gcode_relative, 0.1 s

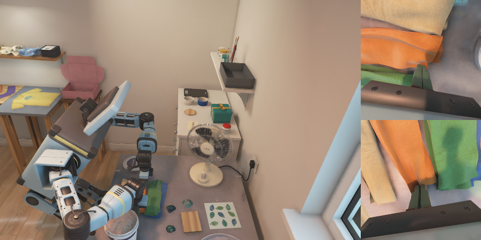R 439 -258 15, -2 11 -99, 100 0 -2, 3. L 454 -54 15, 0 0 -100, 1 100 0, 0. Base. Camera 631 -1145 1129, 0 86 -52, 100 3 6

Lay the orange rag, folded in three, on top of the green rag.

T1 G91 G1 X0.0 Y0.0 Z0.0 A0.0 B0.0 C0.0 S5.2
T2 G91 G1 X-2.9 Y1.5 Z4.1 A0.0 B0.0 C2.5 S36.0
